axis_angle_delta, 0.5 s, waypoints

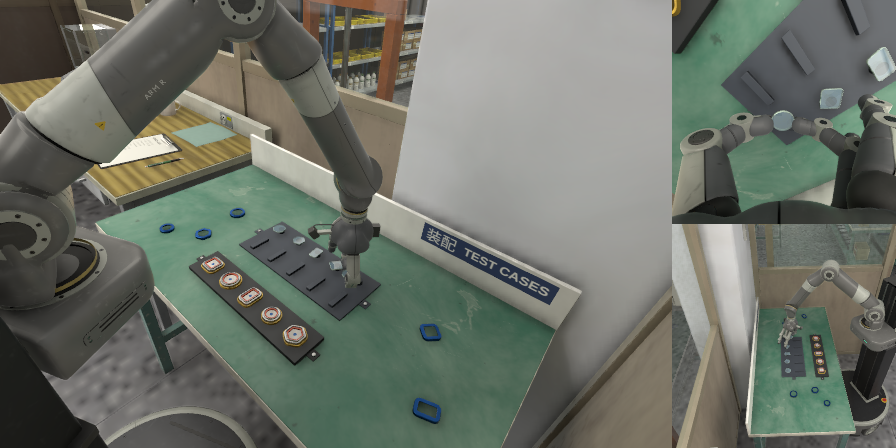R 474 -352 54, 1 0 -100, 91 41 0, 22, tips 0 -25 158, 30 103 172, 0 20 160, -30 103 172. Base. Camera -180 -493 685, 78 22 -58, 31 -95 6

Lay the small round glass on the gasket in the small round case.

position: -9.3 8.2 0.4; rotation: 0.56 0.78 -0.26 0.3; gripper: 0.8; thumb: 0.0 0.3 -0.1; index: 0.0 0.0 0.0; middle: 0.0 -0.4 -0.2; ring: 0.0 0.0 0.0
base: 0.0 0.0 0.0
